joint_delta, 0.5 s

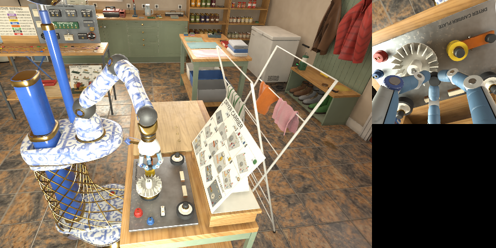R joints 14 38 -53 90 32 69 -112, 379 -372 138, -1 1 -100, 78 63 0, 16, tips 0 -15 146, 14 7 146, -15 9 145. Torso joints 528. Base. Camera 389 -1097 837, 16 82 -56, 99 -16 4

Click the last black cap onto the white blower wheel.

R573533515430514527473485t500508496i489495495m510494495 B500500500
